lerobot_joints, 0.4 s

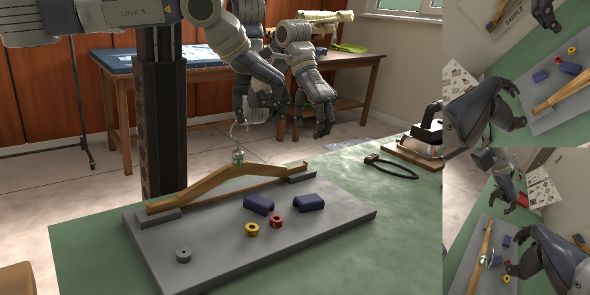R joints 34 91 -83 88 103 -62 -20, 504 -33 231, -1 0 -100, 33 94 0, 51, tips 15 14 124, 23 80 125, 6 80 125, -10 40 67, -21 39 60. L joints -13 23 6 119 -6 -105 3, 461 158 158, 0 0 -100, -100 0 0, 51, tips 15 -14 124, 23 -80 125, 6 -79 125, -10 -40 66, -21 -39 60. Torso joints 580. Base. Camera 1013 -424 455, -78 47 -42, 51 86 3
{"right_j1.pos": 34.3, "right_j2.pos": 90.9, "right_j3.pos": -83.0, "right_j4.pos": 87.5, "right_j5.pos": 102.5, "right_j6.pos": -61.9, "right_j7.pos": -19.7, "right_grip.pos": 53, "right_thumb_x.pos": 15.0, "right_thumb_y.pos": 13.7, "right_thumb_z.pos": 123.9, "right_index_x.pos": 23.4, "right_index_y.pos": 80.0, "right_index_z.pos": 125.2, "right_middle_x.pos": 6.4, "right_middle_y.pos": 79.9, "right_middle_z.pos": 124.9, "right_ring_x.pos": -9.7, "right_ring_y.pos": 40.1, "right_ring_z.pos": 66.5, "right_little_x.pos": -21.3, "right_little_y.pos": 39.2, "right_little_z.pos": 59.9, "left_j1.pos": -12.6, "left_j2.pos": 23.3, "left_j3.pos": 5.6, "left_j4.pos": 119.1, "left_j5.pos": -6.4, "left_j6.pos": -105.3, "left_j7.pos": 2.8, "left_grip.pos": 53, "left_thumb_x.pos": 15.0, "left_thumb_y.pos": -13.6, "left_thumb_z.pos": 124.3, "left_index_x.pos": 23.5, "left_index_y.pos": -79.6, "left_index_z.pos": 125.3, "left_middle_x.pos": 6.4, "left_middle_y.pos": -79.5, "left_middle_z.pos": 124.7, "left_ring_x.pos": -9.5, "left_ring_y.pos": -40.2, "left_ring_z.pos": 66.0, "left_little_x.pos": -21.2, "left_little_y.pos": -39.1, "left_little_z.pos": 59.5, "t1.pos": 579.7, "forward.pos": 0.0, "left.pos": 0.0, "turn_left.pos": 0.0}

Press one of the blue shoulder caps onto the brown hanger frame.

{"right_j1.pos": 26.0, "right_j2.pos": 79.2, "right_j3.pos": -83.7, "right_j4.pos": 69.5, "right_j5.pos": 108.5, "right_j6.pos": -71.4, "right_j7.pos": -58.8, "right_grip.pos": 54, "right_thumb_x.pos": 15.2, "right_thumb_y.pos": 13.4, "right_thumb_z.pos": 123.9, "right_index_x.pos": 23.4, "right_index_y.pos": 80.3, "right_index_z.pos": 125.1, "right_middle_x.pos": 6.4, "right_middle_y.pos": 80.0, "right_middle_z.pos": 125.0, "right_ring_x.pos": -9.8, "right_ring_y.pos": 40.1, "right_ring_z.pos": 66.6, "right_little_x.pos": -21.4, "right_little_y.pos": 39.5, "right_little_z.pos": 59.1, "left_j1.pos": -12.6, "left_j2.pos": 23.0, "left_j3.pos": 5.7, "left_j4.pos": 119.1, "left_j5.pos": -6.3, "left_j6.pos": -105.1, "left_j7.pos": 2.9, "left_grip.pos": 53, "left_thumb_x.pos": 15.0, "left_thumb_y.pos": -14.5, "left_thumb_z.pos": 124.3, "left_index_x.pos": 23.5, "left_index_y.pos": -79.0, "left_index_z.pos": 125.2, "left_middle_x.pos": 6.4, "left_middle_y.pos": -79.2, "left_middle_z.pos": 124.7, "left_ring_x.pos": -9.6, "left_ring_y.pos": -40.2, "left_ring_z.pos": 66.0, "left_little_x.pos": -20.8, "left_little_y.pos": -39.1, "left_little_z.pos": 59.0, "t1.pos": 581.1, "forward.pos": -0.1, "left.pos": 0.0, "turn_left.pos": 0.0}
